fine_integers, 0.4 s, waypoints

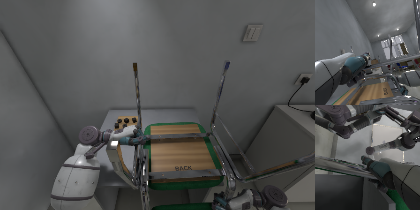R 498 -252 684, 58 73 -36, -65 69 33, 0, tips 86 117 98, 32 59 96, 7 50 69. L 592 42 909, -16 -78 -60, -27 62 -73, 0, tips 71 -123 96, 32 -57 70, 7 -56 68. Base. Head 0 35. Camera 228 0 1401, 81 0 -58, 0 -100 0
49811,-25193,68413,-5349,19651,8160,0,8607,11735,9757,3166,5929,9605,672,5049,6931,59250,4189,90904,2610,-25820,12321,0,7111,-12274,9583,3220,-5679,6970,717,-5578,6797,0,0,0,13,6187

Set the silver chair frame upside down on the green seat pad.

49700,-25404,68668,-5305,19726,8121,0,8366,11800,9864,3188,5905,8853,684,5398,6612,59235,4396,91141,2732,-25890,12151,0,7137,-12278,9578,3299,-6013,6979,718,-5869,6524,8,0,0,9,6192
